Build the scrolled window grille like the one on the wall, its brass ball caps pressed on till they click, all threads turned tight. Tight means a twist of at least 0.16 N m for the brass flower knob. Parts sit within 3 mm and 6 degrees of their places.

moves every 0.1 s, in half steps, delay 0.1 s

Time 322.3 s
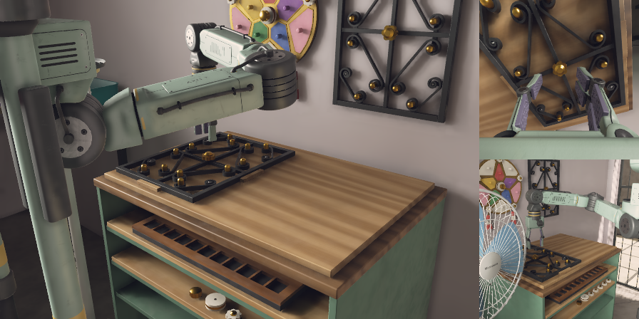C521 R476594546500600500458500591060e513546464

R488400470e493438480
R479414449e494426459
R470436431e496438447
R466466421e504470444
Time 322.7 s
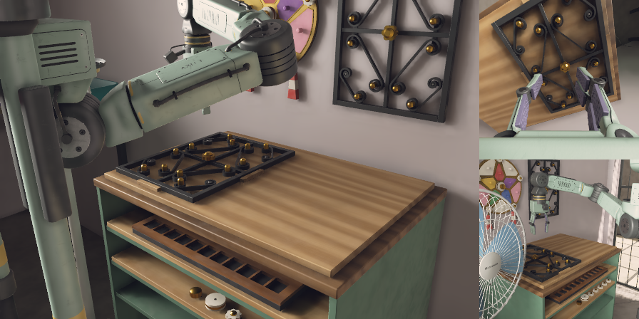C521 R472574538500600501458500591060e511533460

R468492422e510492446
R472506432e509500454
R479510449
R486514465
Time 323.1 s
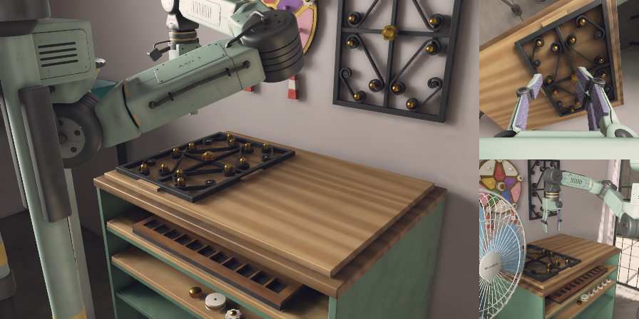C521 R466572523501600501458500591060e513529448

R491514479
R496510492
R499506497
hold
